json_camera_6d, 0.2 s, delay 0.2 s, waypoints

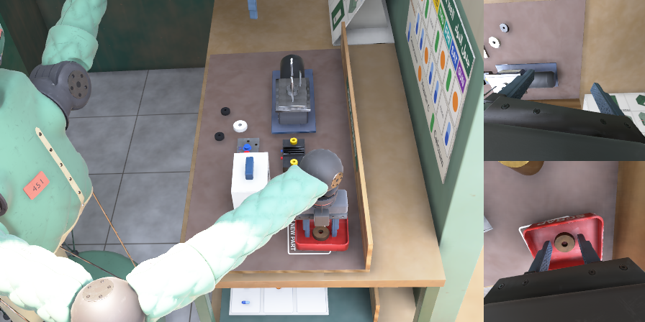R 180 160 1329, 9 68 73, 99 -3 -10, 50. L 50 -442 1617, 9 68 73, 31 -72 63, 110. Camera 1125, -9 -68 -73
{"right": {"position": [0.180, 0.160, 1.329], "rotation": [0.047, -0.736, 0.675, 0.994, -0.030, -0.101], "gripper": 0.050}, "left": {"position": [0.050, -0.442, 1.617], "rotation": [-0.947, -0.168, 0.273, 0.308, -0.717, 0.626], "gripper": 0.110}}

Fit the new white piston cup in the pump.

{"right": {"position": [0.179, 0.153, 1.321], "rotation": [0.044, -0.737, 0.675, 0.995, -0.029, -0.097], "gripper": 0.050}, "left": {"position": [0.050, -0.443, 1.617], "rotation": [-0.947, -0.168, 0.274, 0.308, -0.717, 0.625], "gripper": 0.110}}
